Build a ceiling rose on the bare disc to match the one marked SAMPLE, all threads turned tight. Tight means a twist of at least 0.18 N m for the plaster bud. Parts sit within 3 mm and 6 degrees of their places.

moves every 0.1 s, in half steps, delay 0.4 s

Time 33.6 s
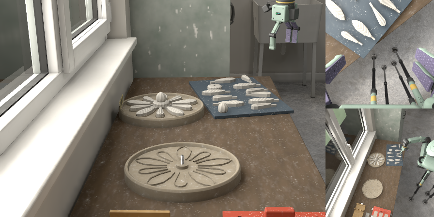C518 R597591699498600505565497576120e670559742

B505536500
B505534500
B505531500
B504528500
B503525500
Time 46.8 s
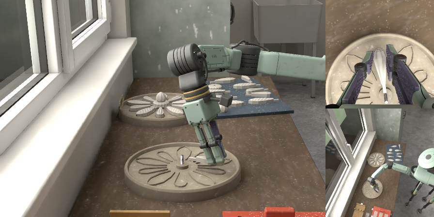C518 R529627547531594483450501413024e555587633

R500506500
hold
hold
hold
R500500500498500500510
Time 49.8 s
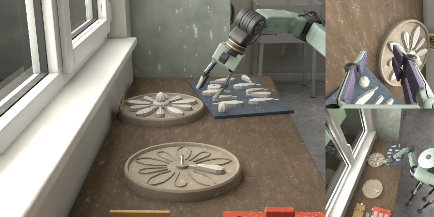C518 R532613648451587511422452540050e621576705

R594526596465556495500
R599540589458556500500
R598550577456554506500
R583550559457548510500
R564544542463540509500
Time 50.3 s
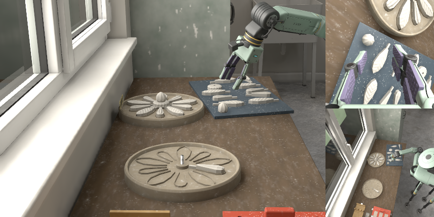C518 R554615678461591517455465582050e651582710

R538532523477526507500
R516518510488512502500
R502508502
hold
R500500500
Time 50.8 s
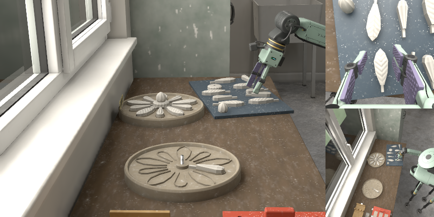C518 R576626694458591501496498600050e683604703

hold
R500502500
R502512502500498500500
R502522502500496502500
R502526502
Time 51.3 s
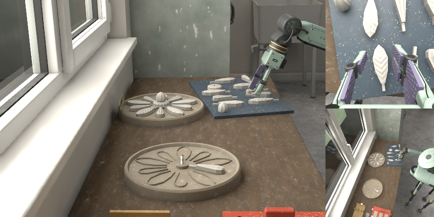C518 R577628695458591499498500600050e685607701

R500522500
R500516500
R500512500
hold
hold
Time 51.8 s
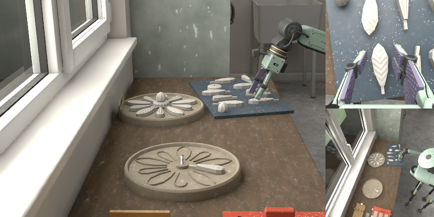C518 R577632695457590498497500600050e687610700

hold
R500500500500500500478
hold
hold
hold
hold
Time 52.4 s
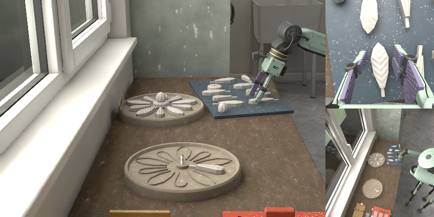C518 R577634695457590498497500600050e687612700

hold
hold
R500500500500500500490
hold
hold
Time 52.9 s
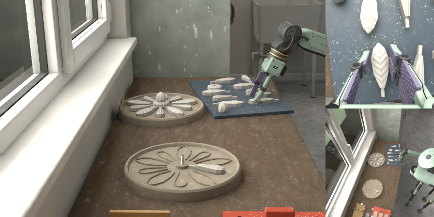C518 R577634695457590498497500600035e687612700

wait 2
R500486500
R500468500
R495452497504496497500
R485442492511492494500
R459434477523482493500
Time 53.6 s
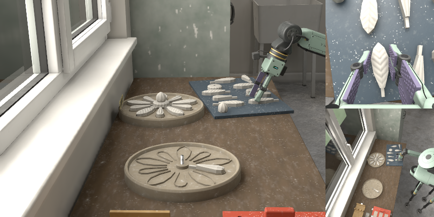C518 R577634695457590498497500600034e687612700

R432438461535472489500
R411448444543468492500e377402533
R402460431544466498500e372414522
R402478419537462503500e376440511
R403492410527460504500
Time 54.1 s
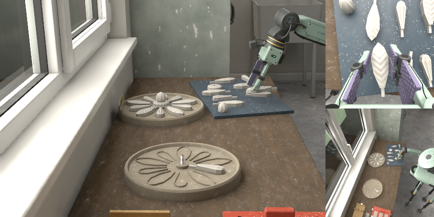C518 R573621693460592503490492599034e680600704

R406500402517458504500
R409500394508456503500
R415500384504456501500
R423500379504456501500
R428502373504456501500
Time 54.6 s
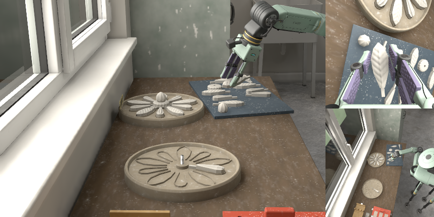C518 R548613675459589522460461583034e647579709

R436502370504456501500
R443502363505456503500
R450500356505456503500e395500444
R459500352505456503500
R467502349504456501500
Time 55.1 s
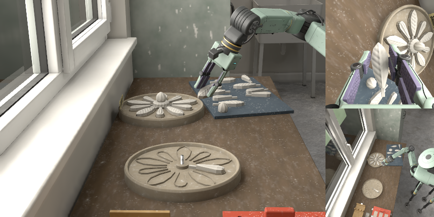C518 R526613645452587510432456558034e616574704

R476502342502454500500
R484502343501456496500
R496502343496454484500
R506506338492452471500
R517516342488452459500
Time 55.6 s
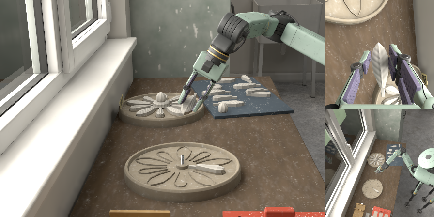C518 R514612607450586495416452525034e589572687

R525524343487450453500e424556371
R532534354485450452500
R538542366484452454500
R531544403485462466500
R521538445489476481500
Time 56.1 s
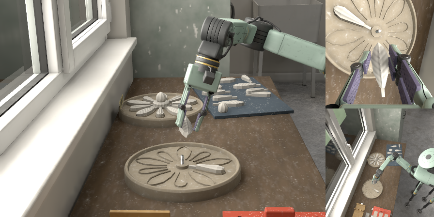C518 R513614565474593475405470488034e566575660

R509526479495490493500
R503514494
R498504500500500500500
hold
hold
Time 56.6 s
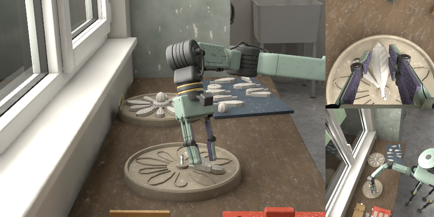C518 R520623535518591462411499455034e555590633

hold
R500512502
R500524502
R498526500
R498522500
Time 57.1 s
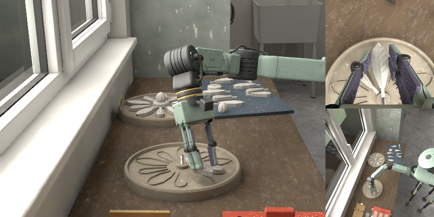C518 R521625534520590462411500454034e555591632

R500516500
R500512500
hold
hold
hold
